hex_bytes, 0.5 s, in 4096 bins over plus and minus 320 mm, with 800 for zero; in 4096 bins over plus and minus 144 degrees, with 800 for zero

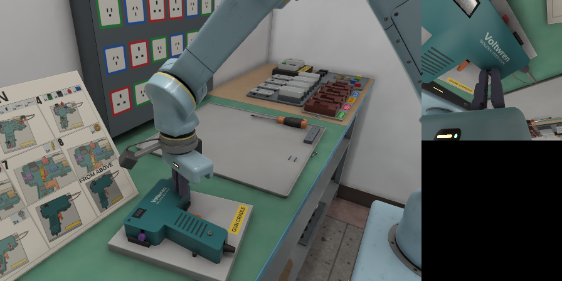R -55 350 477, 0 100 0, -63 0 77, 7. Base. Camera 414, 1 46 89, 100 -1 0

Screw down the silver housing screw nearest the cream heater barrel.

7ED7F98018037FCADAFF8800800800
